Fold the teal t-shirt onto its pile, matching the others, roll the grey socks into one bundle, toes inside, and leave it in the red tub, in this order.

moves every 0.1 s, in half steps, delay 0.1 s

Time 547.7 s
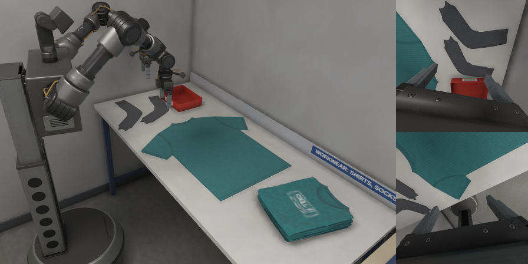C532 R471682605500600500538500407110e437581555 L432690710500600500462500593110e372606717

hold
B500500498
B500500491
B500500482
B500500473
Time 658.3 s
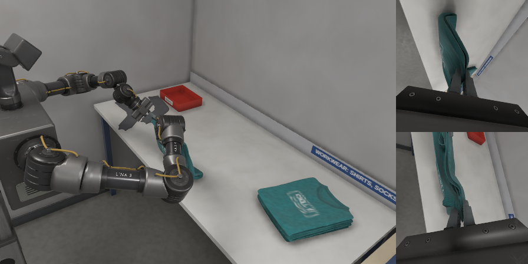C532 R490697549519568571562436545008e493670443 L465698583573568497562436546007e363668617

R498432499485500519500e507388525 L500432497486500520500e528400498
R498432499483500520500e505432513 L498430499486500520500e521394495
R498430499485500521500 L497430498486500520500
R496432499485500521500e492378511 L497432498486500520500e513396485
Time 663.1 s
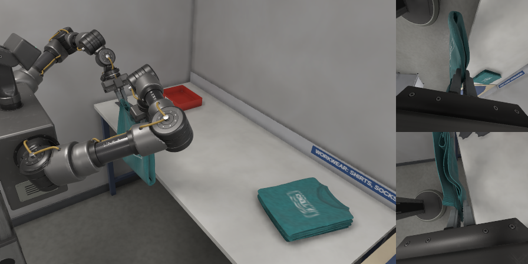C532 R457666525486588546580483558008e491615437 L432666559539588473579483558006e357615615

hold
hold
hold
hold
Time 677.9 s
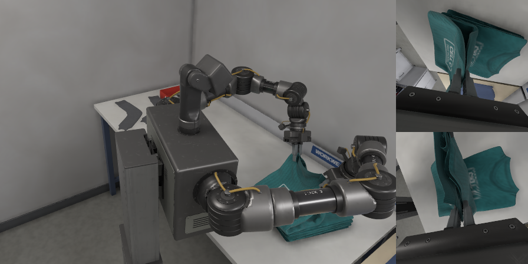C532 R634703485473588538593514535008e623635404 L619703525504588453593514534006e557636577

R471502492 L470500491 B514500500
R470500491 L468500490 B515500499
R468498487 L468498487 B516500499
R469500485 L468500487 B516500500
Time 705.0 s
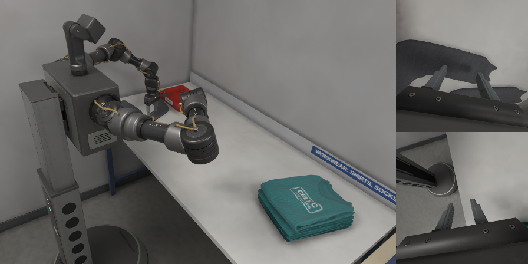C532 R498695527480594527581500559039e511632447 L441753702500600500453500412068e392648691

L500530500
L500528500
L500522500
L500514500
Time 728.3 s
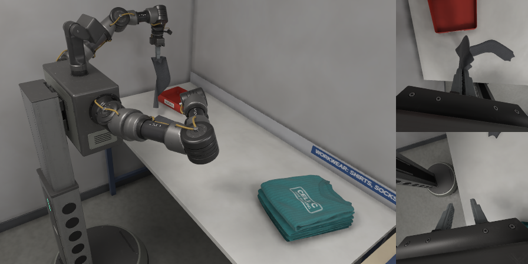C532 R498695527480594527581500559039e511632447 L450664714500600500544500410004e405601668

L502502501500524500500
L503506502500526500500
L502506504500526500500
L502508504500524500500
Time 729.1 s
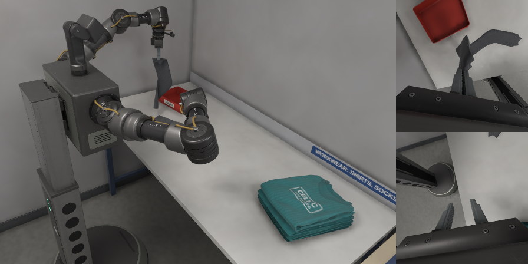C532 R498695527480594527581500559039e511632447 L451667715500600500512500401004e407603669

L500514500500522500500
L499516502500522500500
L500516503500522500500
L502518501500522500500
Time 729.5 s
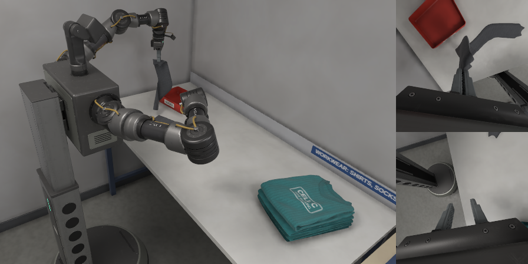C532 R498695527480594527581500559039e511632447 L451670715500600500496500400004e406604670

L500518500500520500500
L501522498500520500500
L503528495500520500500
L505536489500522500500
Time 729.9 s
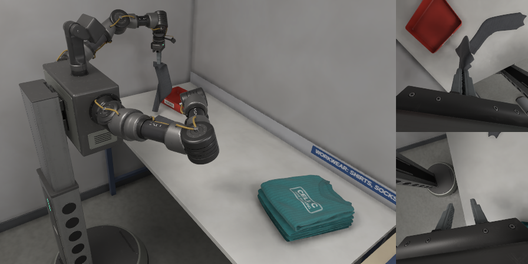C532 R498695527480594527581500559039e511632447 L451674715500600500481500402004e404605672

L509542484498518499500
L511544481498512499500
L513540478
L514536476501502498500
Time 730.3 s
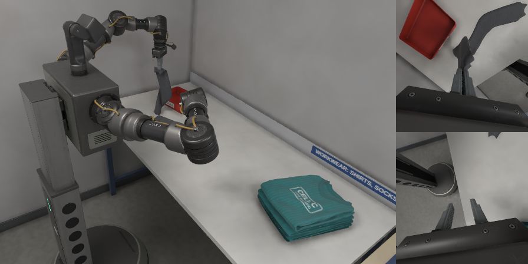C532 R498695527480594527581500559039e511632447 L453682712500600500469500405004e402607675

L514532473
L515530469500498500500
L515526469500494500500
L513522470500494500500
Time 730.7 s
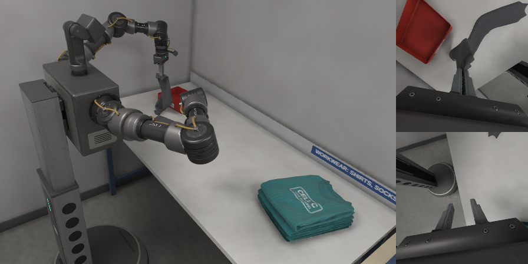C532 R498695527480594527581500559039e511632447 L456689706500600500469500405004e401610677

L508514479500496500500e500500500
L505508486498496499500e501496498
Le501496498
L500500497500500500500
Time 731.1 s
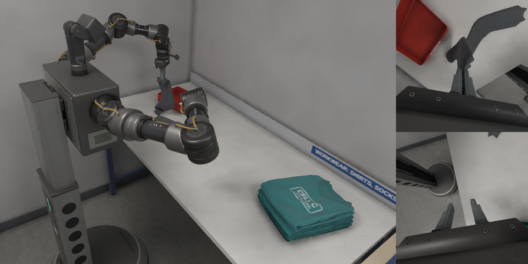C532 R498695527480594527581500559039e511632447 L458693702500600500472500404004e401610677

hold
L500500500
hold
hold
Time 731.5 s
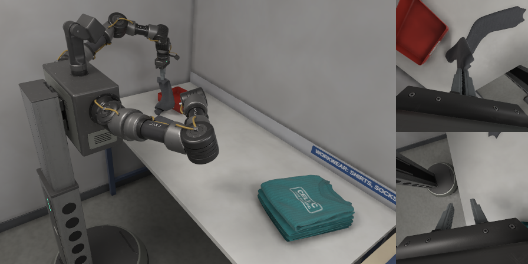C532 R498695527480594527581500559039e511632447 L458693701500600500473500404004e401610677

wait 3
L502494497500498500500
L504484491500494500500
L507470483500490500500
L508458479500486500500
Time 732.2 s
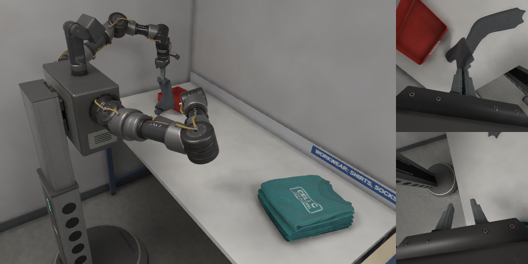C532 R498695527480594527581500559039e511632447 L459691701500600500475500403004e402609676

L500446483500484500500
L491438489500480500500
L477436498500480500500e479458488
L464438509499482502500e472456488
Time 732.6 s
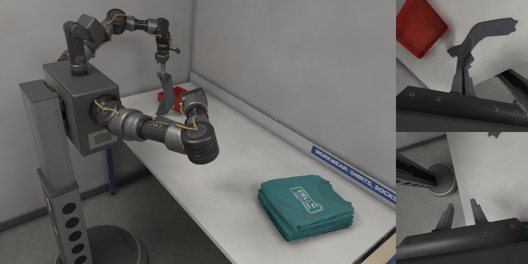C532 R498695527480594527581500559039e511632447 L459681697500600500486500401004e401604674

L457452516499484502500
L455470522500486500500
L451484532500488500500
L448490539500490500500
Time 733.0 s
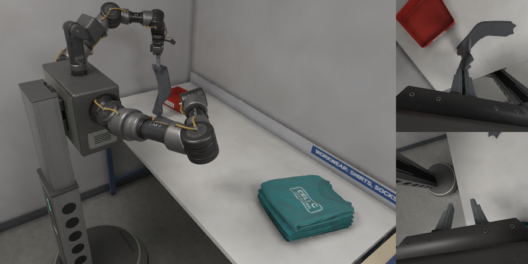C532 R498695527480594527581500559039e511632447 L451671700500600500498500400004e394597673

L446494545500492500500
L442494548500494500500
L442496548500494500500
L445498544
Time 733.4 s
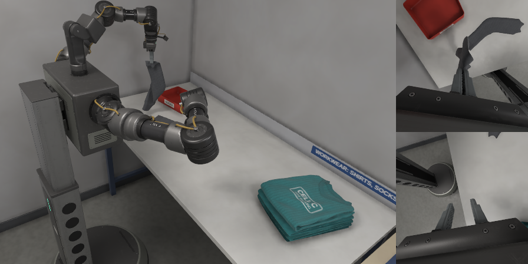C532 R498695527480594527581500559039e511632447 L440669709500600500504500400003e386596677

L443500543502496501500
L444502541
L445506540
L446508538500498500500
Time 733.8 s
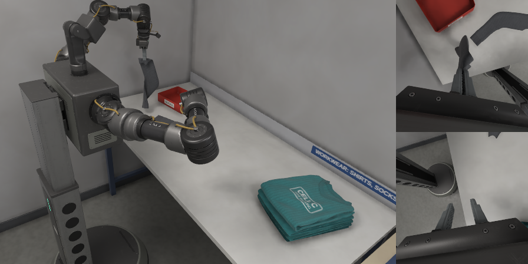C532 R498695527480594527581500559039e511632447 L428669718500600500506500400003e378597680

L450508533
L455508529
L468506521
L481504513
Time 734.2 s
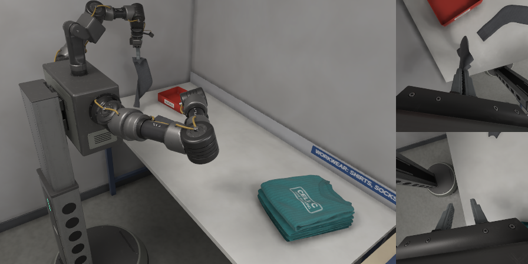C532 R498695527480594527581500559039e511632447 L418671725500600500507500400003e371598683

L493500507
hold
hold
hold
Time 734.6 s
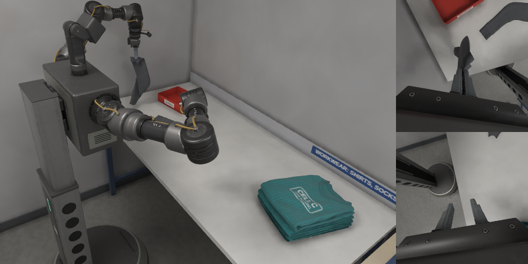C532 R498695527480594527581500559039e511632447 L415671727500600500507500400003e370599683

hold
hold
hold
hold
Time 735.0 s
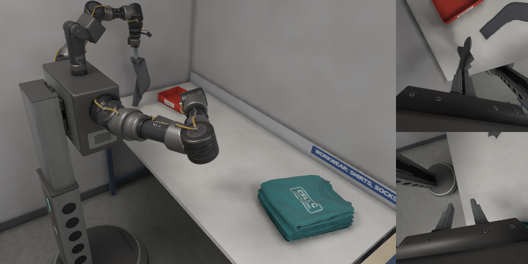C532 R498695527480594527581500559039e511632447 L415671727500600500507500400003e370599683

hold
hold
hold
hold
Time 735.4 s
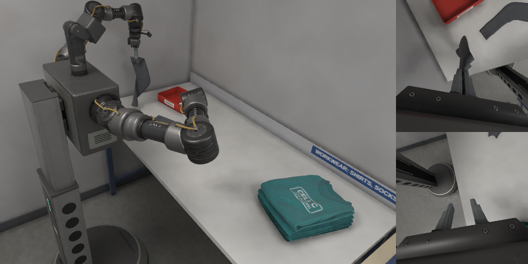C532 R498695527480594527581500559039e511632447 L415671727500600500507500400003e370599683

hold
hold
hold
hold
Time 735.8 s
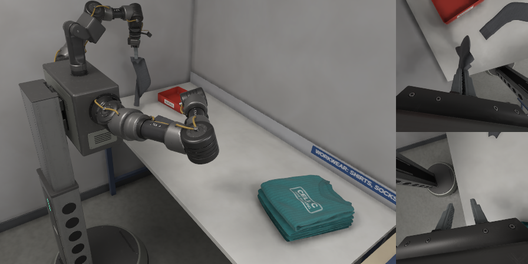C532 R498695527480594527581500559039e511632447 L415671727500600500507500400003e370599683

hold
hold
hold
hold
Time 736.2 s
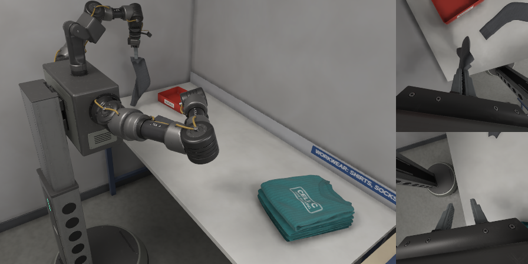C532 R498695527480594527581500559039e511632447 L415671727500600500507500400003e370599683

hold
hold
hold
hold
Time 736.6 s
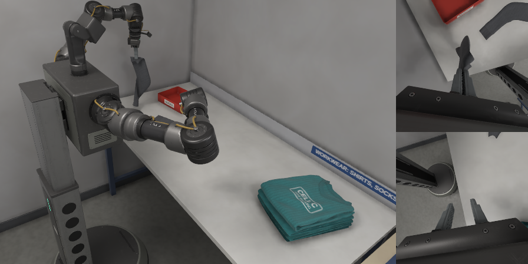C532 R498695527480594527581500559039e511632447 L415671727500600500507500400003e370599683

hold
hold
hold
hold
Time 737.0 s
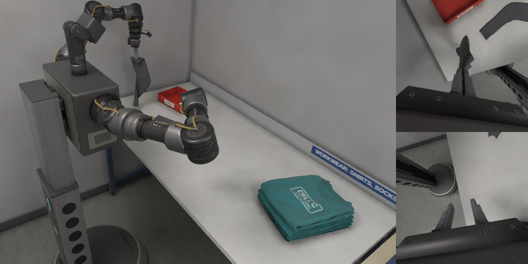C532 R498695527480594527581500559039e511632447 L415671727500600500507500400003e370599683

hold
hold
hold
hold
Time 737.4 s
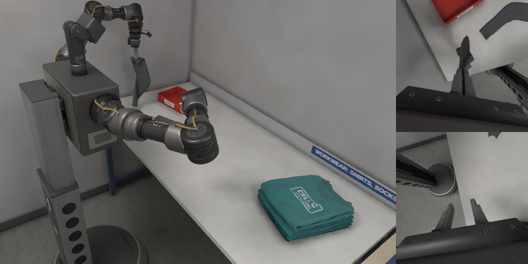C532 R498695527480594527581500559039e511632447 L415671727500600500507500400003e370599683

hold
hold
hold
hold
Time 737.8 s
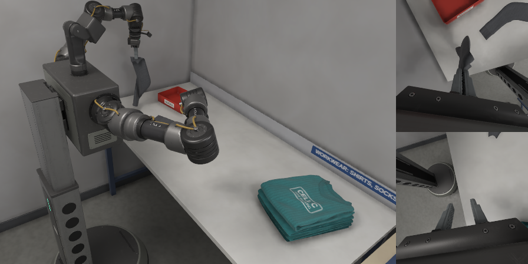C532 R498695527480594527581500559039e511632447 L415671727500600500507500400003e370599683

L503504495500502500500
L510510492500506500500
L520522489500512500500
L529528483500518500500
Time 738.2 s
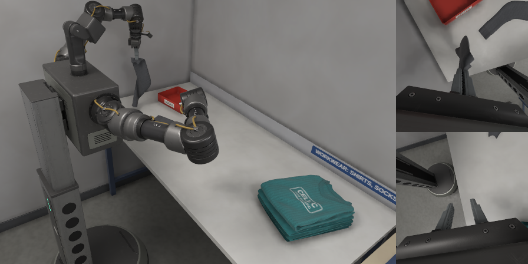C532 R498695527480594527581500559039e511632447 L416673726500600500504500400003e370599684

L538532478500516500500
L546528473500512500500
L548524470
L551518470
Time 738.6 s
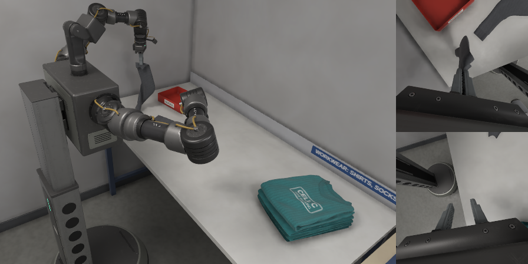C532 R498695527480594527581500559039e511632447 L425679721500600500494500400004e374601684

L553514469
L556512469
L557510467
L556510466
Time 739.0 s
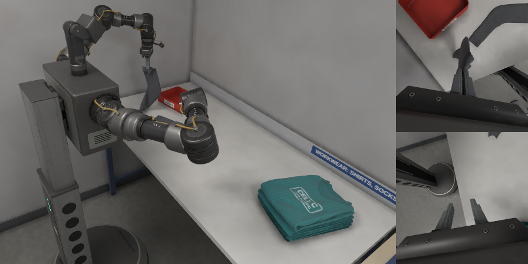C532 R498695527480594527581500559039e511632447 L436682715500600500494500400004e382603683

L554512465
L552514463e541504483
L552514463498498499500
L550516464498494499500
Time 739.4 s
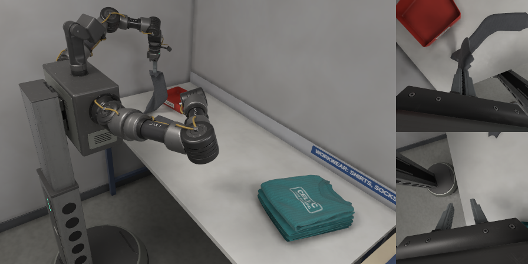C532 R498695527480594527581500559039e511632447 L447685708500600500494500400004e391605680

L551516462501490498500
L549516461501488498500
L548516460500486500500
L546516462500484500500
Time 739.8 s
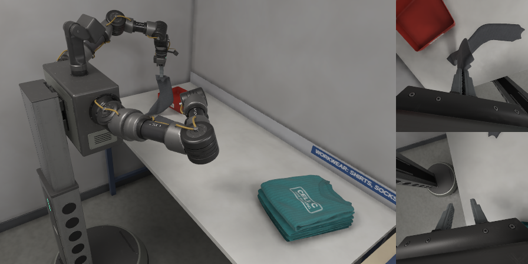C532 R498695527480594527581500559039e511632447 L458688700500600500501500400004e399607677

L542516464500484500500
L537514468500484500500
L526510477500488500500
L515506489
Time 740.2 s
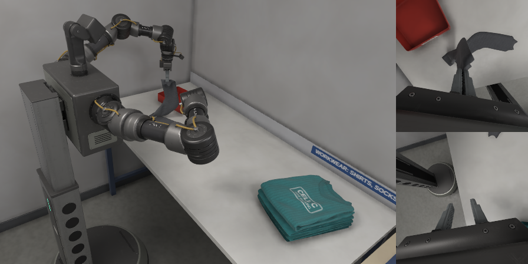C532 R498695527480594527581500559039e511632447 L466692692500600500512500401003e407610673

L506502495498498499500
L501500498498498499500
hold
hold
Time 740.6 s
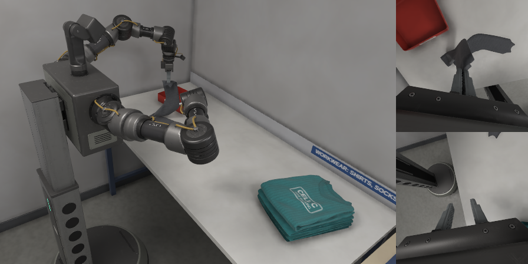C532 R498695527480594527581500559039e511632447 L468692691500600500514499401003e409611672

hold
L502504494502498501500
L506508487502496501500
L517514475500492500500
L526522467500488500500
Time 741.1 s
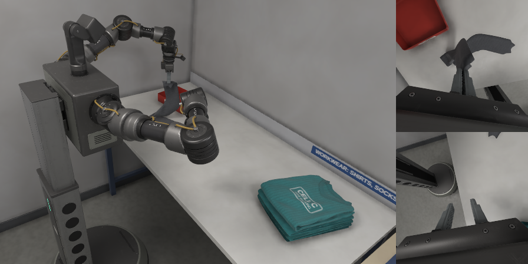C532 R498695527480594527581500559039e511632447 L468693690500600500515500401003e410612672

L533528457500486500500
L534534451500486500500
L536536449500486500500
L534538451500486500500
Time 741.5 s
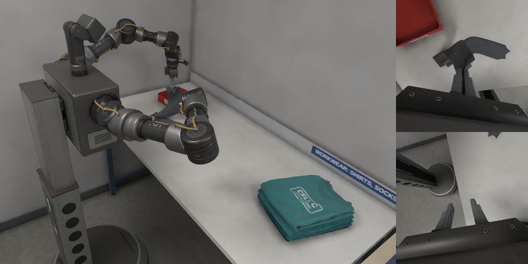C532 R498695527480594527581500559039e511632447 L475698682500600500524500403003e415616669

L533540452500488497500
L532542454500488497500
L529542455500490500500
L527544455500490500500
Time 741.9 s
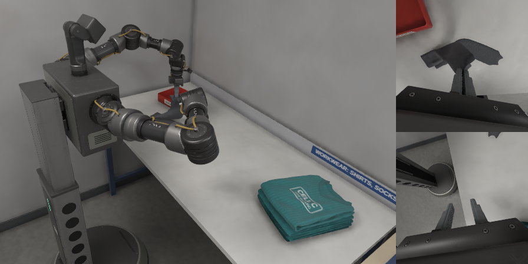C532 R498695527480594527581500559039e511632447 L482707672500600500533500406003e421622665

L526546452500490500500
L523548453500490500500
L520550453500490500500
L518552454501492498500
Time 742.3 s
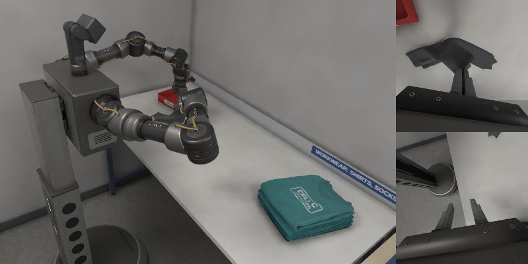C532 R498695527480594527581500559039e511632447 L487716662500600500540500408003e428629660

L517552455501494498500
L515554457498496499500
L516554460498496499500
L515556461
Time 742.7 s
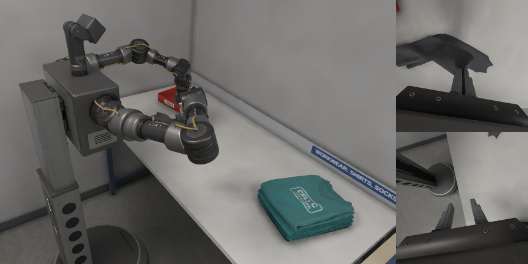C532 R498695527480594527581500559039e511632447 L491727653500600500544500410003e432637656

L511558464500498500500
L508560464
L507554469
L507548473
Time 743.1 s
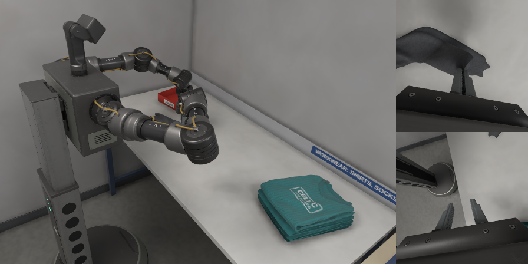C532 R498695527480594527581500559039e511632447 L493740645500600500545500411003e436647650

L505534482501498498500
L501520491
L501510496
hold
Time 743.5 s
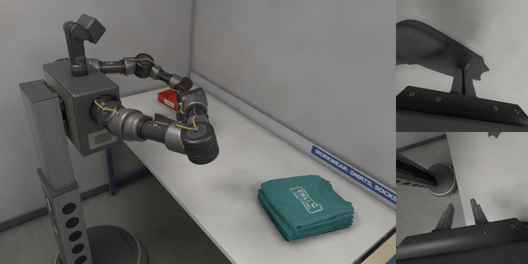C532 R498695527480594527581500559039e511632447 L494747641500600500546500411003e438652647

hold
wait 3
L501502496
L504506491
L509512484
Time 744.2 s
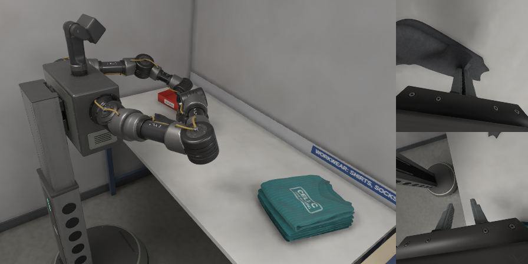C532 R498695527480594527581500559039e511632447 L494748640501600500546500411003e438653647

L512518479
L514526476500502500500
L514530476500504500500
L512532479500504500500
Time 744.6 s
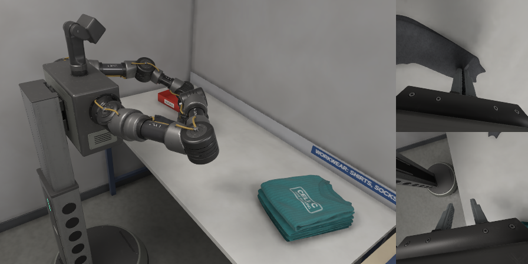C532 R498695527480594527581500559039e511632447 L497752636500600500545500411003e441656641

L509528484500506500500
L504522491
L503514495500504500500
L501506498
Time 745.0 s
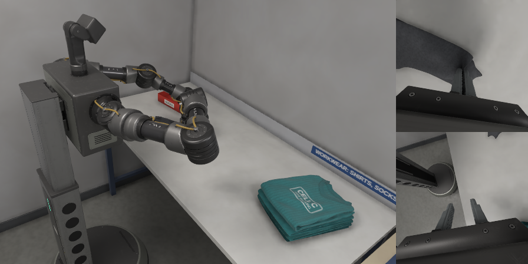C532 R498695527480594527581500559039e511632447 L499758633500600500542500409003e443661635

hold
hold
hold
L500502500500500500508
hold
